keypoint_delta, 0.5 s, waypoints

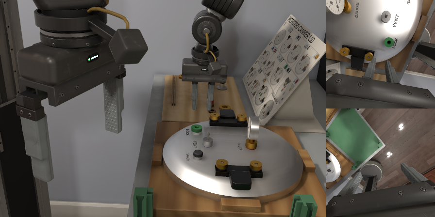R -89 232 393, 0 100 0, -50 0 -86, 110. L 110 438 947, 0 100 0, -100 0 5, 27. Base. Camera 567, 1 43 90, 100 -2 0

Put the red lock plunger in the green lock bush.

R500500501500499500500499500 L546524686499500500499500500 B500500500
